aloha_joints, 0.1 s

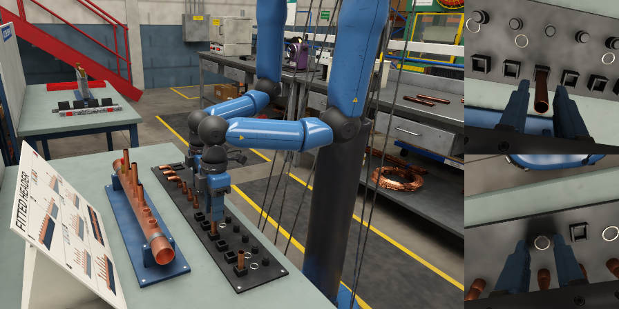R joints -20 -9 94 0 -85 14, 356 -116 19, 0 0 -100, -10 100 0, 32. L joints -12 -5 101 0 -96 17, 398 148 78, 0 0 -100, -9 100 0, 32. Torso joints 839. Base. Camera 647 860 555, -36 -85 -38, -93 38 2
[-0.212, -0.087, 1.757, -0.001, -1.672, 0.304, 0.34, -0.346, -0.159, 1.643, 0.000, -1.480, 0.249, 0.34, 0.839, 0.000, 0.000, 0.000]

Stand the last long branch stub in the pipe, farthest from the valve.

[-0.212, -0.087, 1.727, -0.003, -1.639, 0.305, 0.34, -0.347, -0.160, 1.644, -0.001, -1.480, 0.250, 0.34, 0.839, 0.000, 0.000, 0.000]
